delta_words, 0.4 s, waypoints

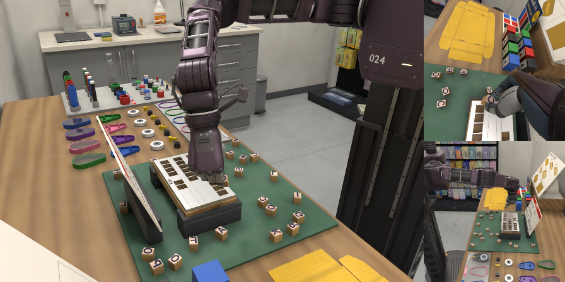R 17 366 545, 19 90 38, -3 39 -92, 4, tips 13 27 104, 13 51 105, 6 38 53, -9 36 47, -18 35 43. Base. Camera 491, 0 46 89, 100 0 0

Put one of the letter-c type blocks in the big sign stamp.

R left 5 down 5 away 29 tipnear 6 ccw 23 tipright 4 close 4t501514495i502488496m500499501r500500500l500500500 B500500500
